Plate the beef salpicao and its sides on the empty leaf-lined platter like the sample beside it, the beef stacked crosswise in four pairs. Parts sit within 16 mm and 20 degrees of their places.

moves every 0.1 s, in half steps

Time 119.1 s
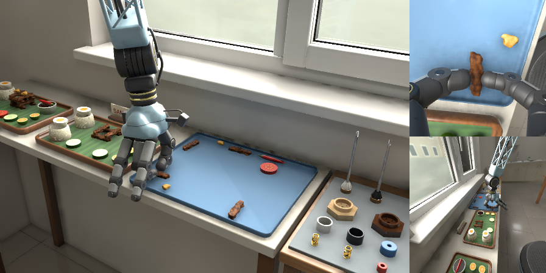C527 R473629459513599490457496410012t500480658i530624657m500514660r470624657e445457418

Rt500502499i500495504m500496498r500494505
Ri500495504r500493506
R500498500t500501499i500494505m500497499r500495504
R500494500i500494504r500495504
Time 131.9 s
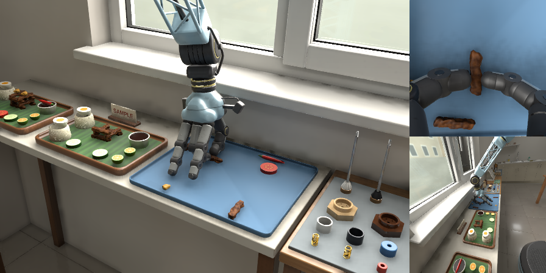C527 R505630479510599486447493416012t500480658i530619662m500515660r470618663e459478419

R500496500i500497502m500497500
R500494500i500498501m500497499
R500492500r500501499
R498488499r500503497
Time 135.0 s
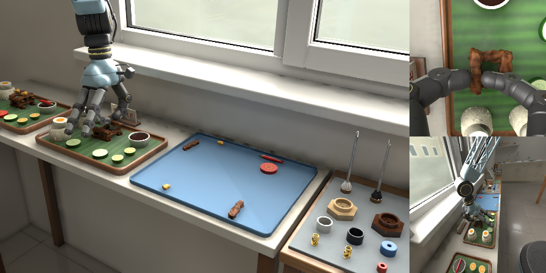C527 R436620511509599486447493415011t500480659i530619662m500514660r470621660e426465444

hold
R498504499t500501499
R498508499m500499500
R500508500t500499500m500501500
R500504500
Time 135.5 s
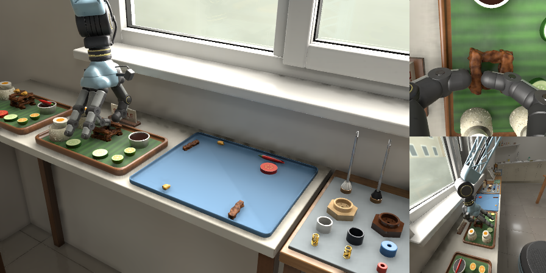C527 R436622511509599486447493415012t500480658i530619662m500514661r470621660e426465445

Rt500498500m500502500
R501496498t500496500i500502498m500505500r500502499
R509482491t500494500i500504497m500508500r500503498
R518472481500504500500i500504496r500503497
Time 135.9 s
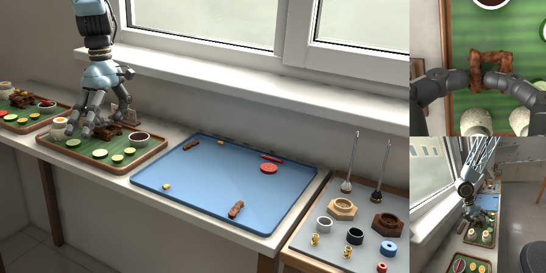C527 R437620510510599486447493415019t500477658i530621660m500519661r470622660e426464444

R537474462502514501500t500498500i500503497
R554484445500524503500i500502498r500502498
R568494431502532504500
R571498428502536504500
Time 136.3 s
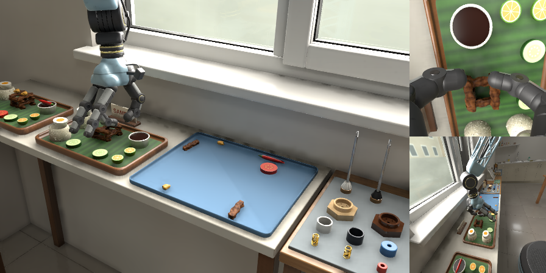C527 R447617499506599485435493424026t500474658i530624657m500523661r470624657e432459435

R572500429502538504500
R571504428502538504500
R572506426502538504500
R571506428502538504500
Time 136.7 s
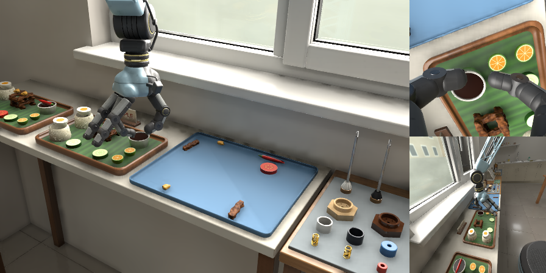C527 R460617486500599486419492442026t500474658i530625657m500523661r470624657e441458425

R571506428502538504500
R571506428502538504500
R571504428503538502500
R571504428503536502500
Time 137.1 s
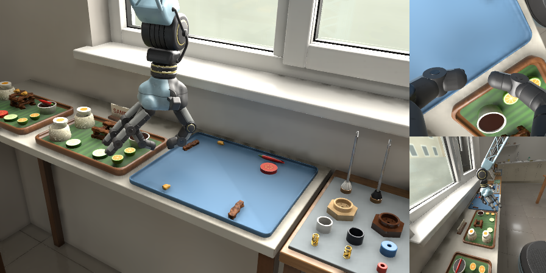C527 R477618469494599490405491471026t500474658i530625657m500523661r470624657e449458413

R569504426503536502500
R570506425503538502500
R569506426503538502500
R571506428504538501500
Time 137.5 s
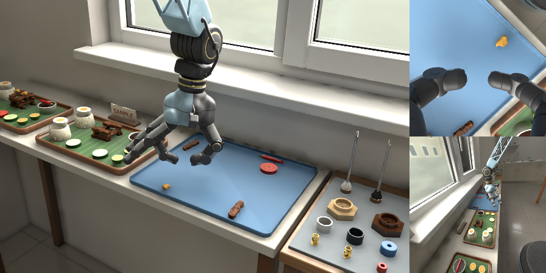C527 R492620454489599494401489497026t500474658i530625657m500523661r470624657e457458401

R571506428504538501500
R571506428503538500500
R568506428503538500500
R566506431504536501500
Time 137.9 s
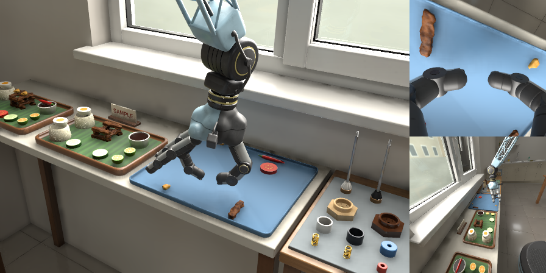C527 R506621439488599500404489525026t500474658i530625657m500523661r470624657e463460389

R559508437506536499500
R550510447504534498500
R534514463503526500500
R522516476501516498500
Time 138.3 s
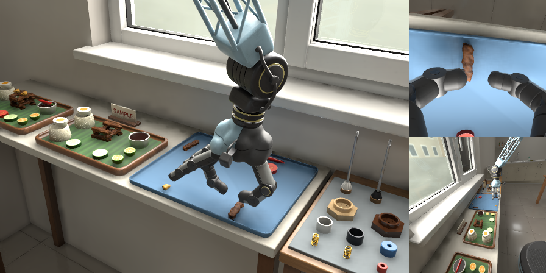C527 R516623428489599505412488545026t500474658i530625657m500523661r470624657e467463380

R511512488500508500500
hold
hold
hold
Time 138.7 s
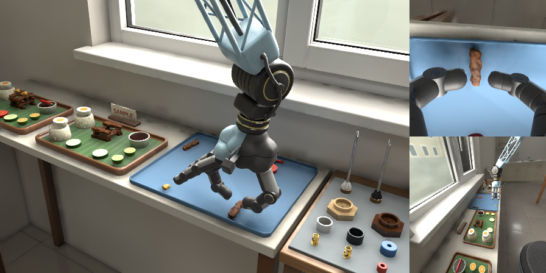C527 R518625426489599506414487550026t500474658i530625657m500523661r470624657e468464380

R499514502t500503499m500498499
R499528502500498500500t500506499m500494499
R499526502
R500514500t500504500m500495500
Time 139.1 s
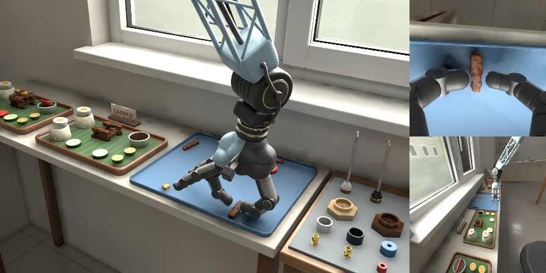C527 R518629426489599506414487549017t500478658i530625657m500519660r470624657e470467381

R500504500t500503500m500495500
Rm500496500
Rt500503500m500495500
Rt500499499m500499499
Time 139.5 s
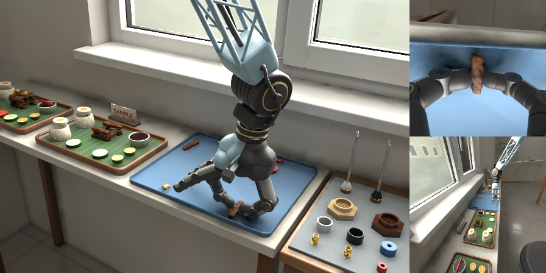C527 R518629426489599506414488549012t500481658i530625657m500515661r470624657e470468381

Rt500500499i500495504m500497498r500496504
Ri500493506r500493506
Rt500502499i500493506m500497499r500493506
R498498499i500494505r500496503
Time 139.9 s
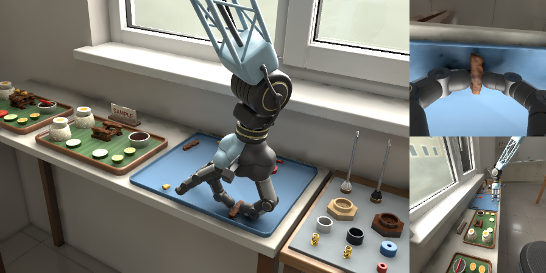C527 R518629426489599506414488549012t500480658i530618662m500515660r470618663e470468381

R498494499t500502500i500495504r500497502
R500490500i500497502m500498499
R499488502i500499500
R491478509i500501499e486480510
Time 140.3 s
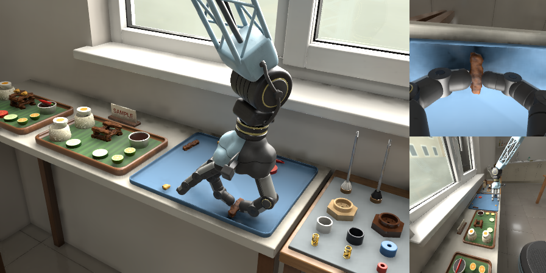C527 R518628426489599506414488549012t500480658i530614665m500515660r470616664e469467380

R480468518i500503498r500501499
R459466537
R440474553r500502499
R427482568i500501499r500502499
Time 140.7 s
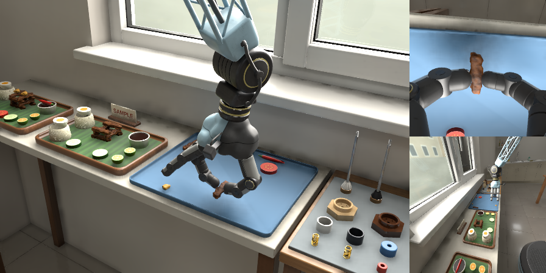C527 R508621435489599506414488549012t500480658i530617663m500515660r470618663e464460385

R424486573
R422488572
R422490572r500501499
R422492572500502500500
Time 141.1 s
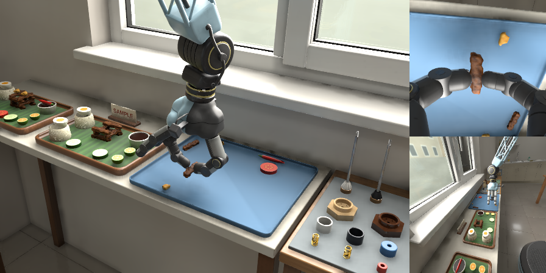C527 R494619449489599506414488549012t500480658i530618662m500515660r470618663e456455396

R422492572
R422490572
R422490572502500501500
R422492572e456488555
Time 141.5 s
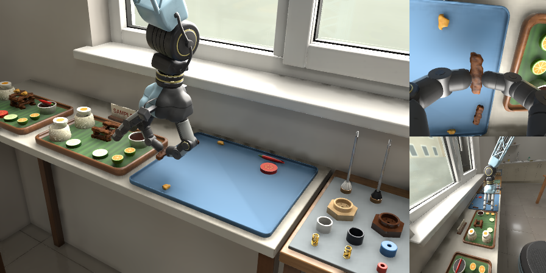C527 R478617464490599506414488550012t500480658i530618662m500515660r470619662e448452407

R422492572e452490557
R422492572e453492553
R422492572500502500500e455494549
R422492572
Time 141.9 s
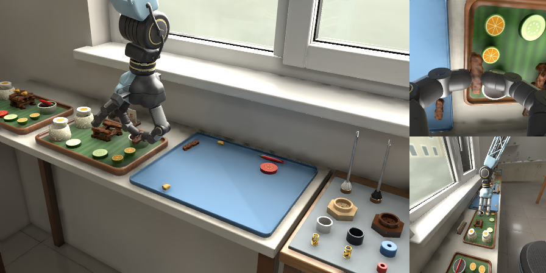C527 R461616479490599506415488551012t500480658i530618662m500515660r470619662e438450419

R422492572
R422492572
R422492572
R423494571
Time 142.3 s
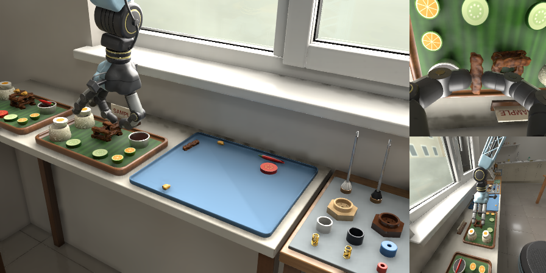C527 R443614496490599506415488551012t500480658i530618662m500515660r470619662e428449429

R425498567502502501500
R437504558
R449510547
R469516530
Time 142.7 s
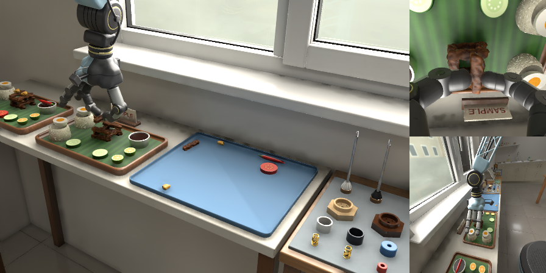C527 R430615508489599507416488552012t500480658i530618662m500515660r470619662e420452437

R485520514
hold
R500504500
hold
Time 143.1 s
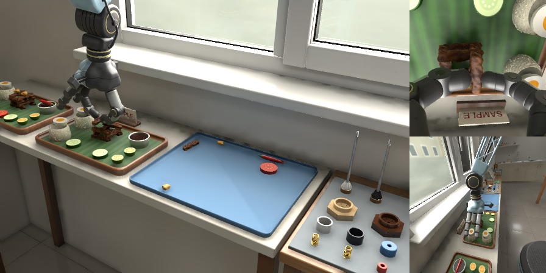C527 R429617509489599507416487552012t500480658i530618662m500515660r470619662e420454440

hold
R500506500498500499500t500501499m500499499
R500512500t500501500m500499500
R500510500t500499500m500501500
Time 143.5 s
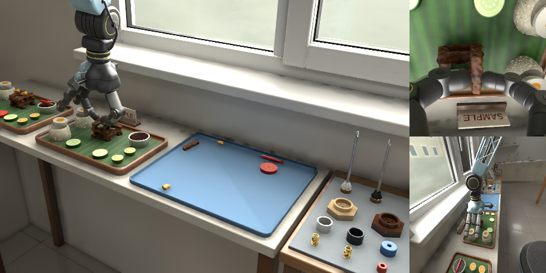C527 R429619509490599506415488552012t500480658i530618662m500515660r470619662e419455441

R500504500
Rt500498500m500502500
R500496500t500496500i500503498m500505500r500502498
R511484498t500494500i500505496m500508500r500504497
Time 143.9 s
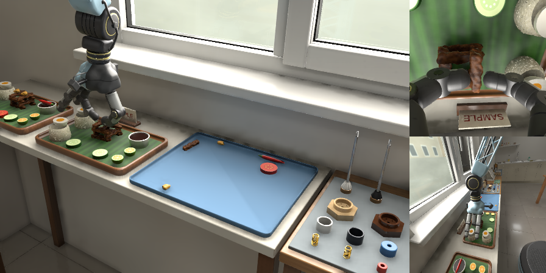C527 R429619509490599506415488552017t500478658i530620661m500518660r470620661e420455441

R528474495i500505496r500504496
R560478491504504498500t500497500r500503497
R587490488506508495500i500502498r500501499
R602502484509510491500r500505496e532502479
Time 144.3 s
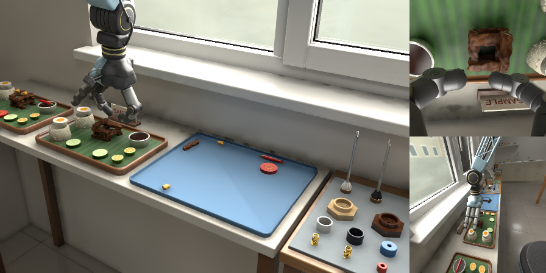C527 R443615507493599510417489555026t500474658i530623658m500523660r470620661e424453436

R605508483513512489500i500501499r500505496e531504480
R606510485514514488500i500501499
R609512484513514485500
R608512486513514485500
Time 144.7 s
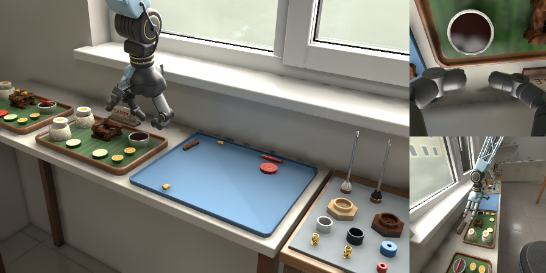C527 R463617504501598518421490561027t500474658i530624657m500524660r470624658e431455432

R602514484513514485500
R595516484510512485500
R580518488509510487500r500502498
R555518495507508490500
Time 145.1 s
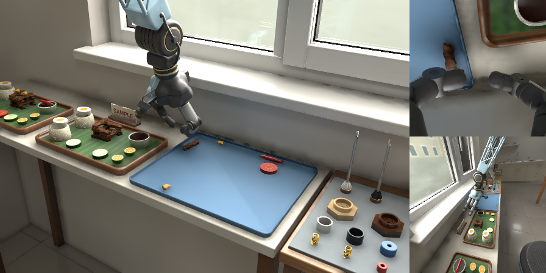C527 R484620502513596525426493567027t500474658i530624657m500524660r470623658e437459430

R533520494
R515512496
R506504499
hold
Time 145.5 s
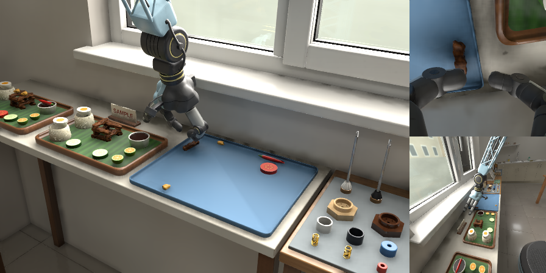C527 R488623501515595526427493568027t500474658i530624657m500524660r470623659e439461430

hold
R497514500
R497526500
R499526502
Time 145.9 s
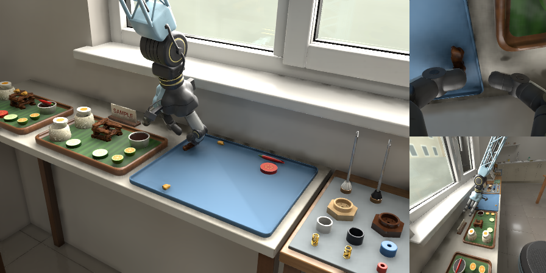C527 R488627501515596526427493568027t500474658i530624657m500524660r470623659e440463431

R502516501
R508504496
R515502489
R522502486
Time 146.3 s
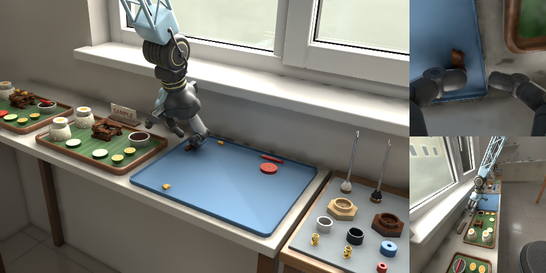C527 R490628500515595526427493568026t500475658i530624657m500524660r470623659e441465431

R522502486
R513496492
R506490495
R511484491503500502500
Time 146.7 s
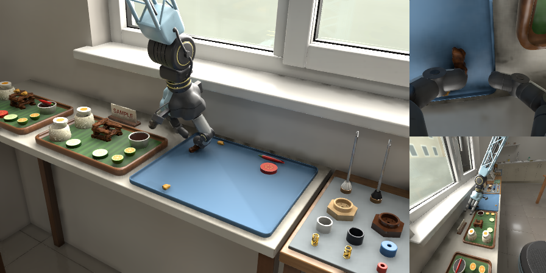C527 R493627498515595526427493568026t500474658i530624657m500524660r470623659e443465428

R520480485505500503500
R525488481505500506500
R523498485505500506500
R514502490
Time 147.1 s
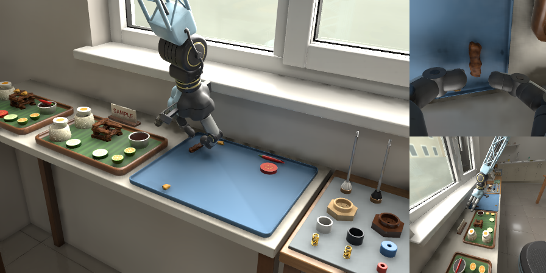C527 R498625495512595529428488568026t500474658i530624657m500524660r470623659e450465420

hold
hold
R500500500
hold
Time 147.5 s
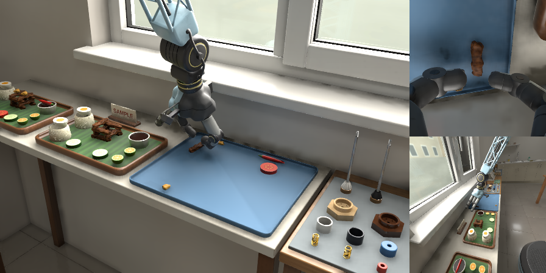C527 R498625495511595529428488568026t500474658i530624657m500524660r470623659e451465418

hold
R497514500500498500500t500503500m500496500r500502498
R496528502t500505500m500495500
R499528502500498500500m500495500
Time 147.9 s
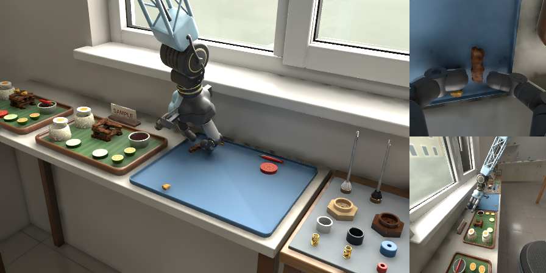C527 R497628495511595530427488567020t500477658i530624657m500520660r470622659e452467419

R499514502t500504500m500495500
R498504499t500503500m500495500
Rt500503500m500495500
Rt500504500m500495500
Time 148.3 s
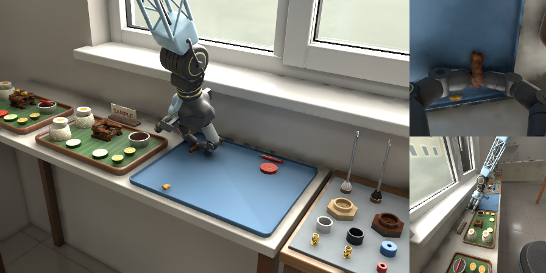C527 R497629495511595530427488567012t500480658i530624657m500515661r470622659e453468419

Rt500499499m500499499
R500500500t500501499i500497503m500497498r500501499
Rt500500498i500495505r500498501
Rt500502499i500493506m500496498r500497502
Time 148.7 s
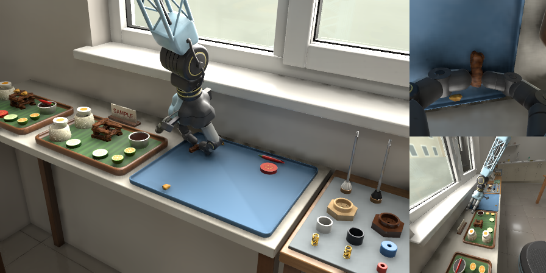C527 R497629495511595530427488567012t500480658i530622660m500515660r470619662e453468419

Ri500493506r500498502
Ri500496503r500501500
R500498500i500497502m500497499
R500494500i500499501r500502498
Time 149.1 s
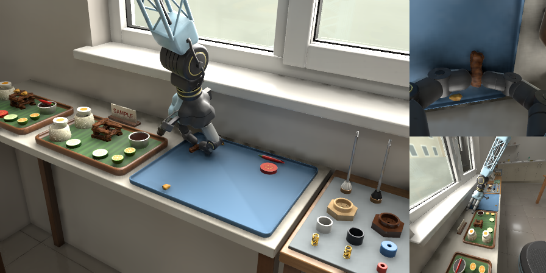C527 R497629495511595530427488567012t500480658i530616664m500515660r470617664e453468419

R500492500i500499501r500500499
R500488500t500501500i500499500r500498501
R494474501i500503498m500498499r500499501
R484460501i500503498r500501500
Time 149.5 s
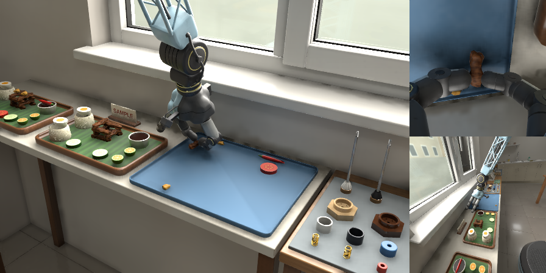C527 R497625495511595530427488567012t500480658i530617664m500514660r470616664e452466419

R458454507500498500500i500502498
R430460512500494500500i500501499r500501499
R412470516500492500500i500502498r500502498
R405478516500492500500
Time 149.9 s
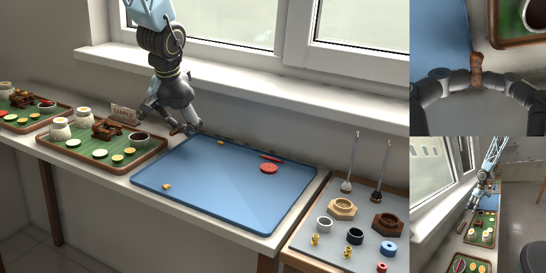C527 R482617498510595531424488564012t500480658i530615665m500514660r470618663e444457420

R404484515499492502500i500506495r500501499
R401488516499490502500
R402490517500490500500
R402492517500490500500
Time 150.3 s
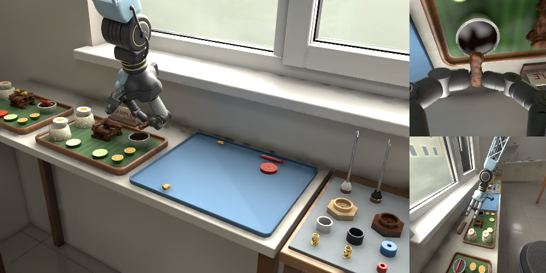C527 R461615501508595531420488559012t500480658i530618663m500514660r470618662e433450425

R404492518500490500500
R406496515499490502500
R420502512499492502500
R437508509499492502500
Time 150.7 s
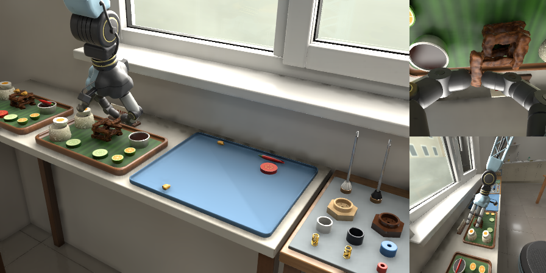C527 R443615504506595531416488553012t500480658i530618663m500514660r470618662e423446430

R461516507
R480520503
R494514501
R500504500
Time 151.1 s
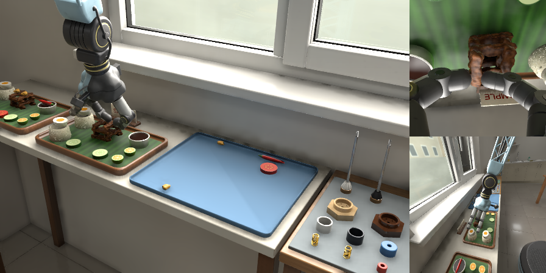C527 R439618505505595531416488552012t500480658i530618663m500514660r470618662e421448434

hold
hold
R500506500
R500510500501500498500t500501500i500501499m500499500
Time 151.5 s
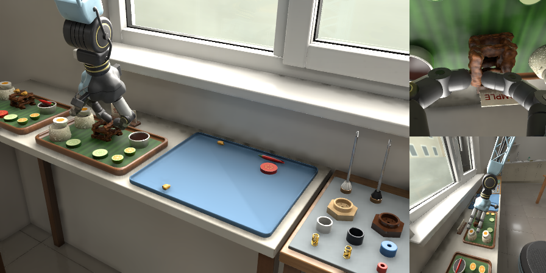C527 R439618505505595531416487552012t500480658i530618663m500514660r470618662e421448434

R500510500t500499500i500501500m500501500
hold
Rt500498500i500501499m500502500
R501496498t500497500i500503498m500504500r500502499
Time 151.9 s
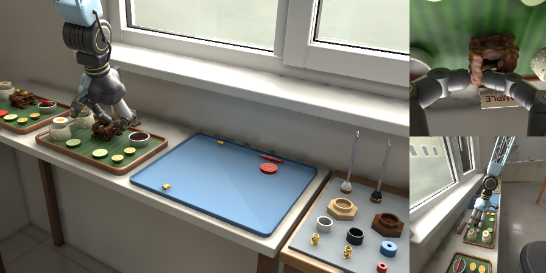C527 R439619505506595531415488552013t500479658i530618663m500515660r470618662e421449435

R511484495t500494500i500504496m500507500r500504497
R527472490t500492500i500505496m500510500r500504496
R558474480497504500500t500489501m500511500r500503497
R585486470497506500500t500489500m500512500r500505496
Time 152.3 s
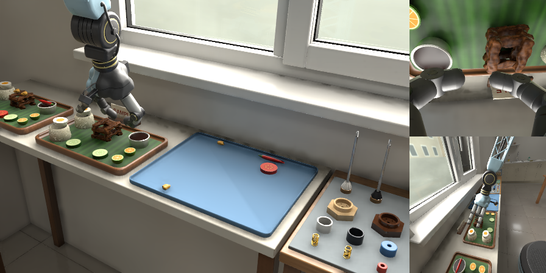C527 R447615502506595530416488554033t500470659i530621660m500526661r470620662e424446430

R599498464496508502500t500491500i500504496m500509500r500503497e552510461
R603504462496512502500t500495500r500505496
R604506463496514502500i500503497r500502498
R604508463496514502500t500499500i500505496
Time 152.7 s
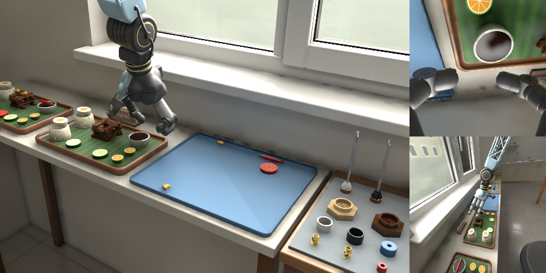C527 R469615494507596527421489561047t500464658i530621660m500534661r470624657e435449422

R607508463496514499500
R605508462496512499500i500503497
R603506462494512501500
R605508462496514502500
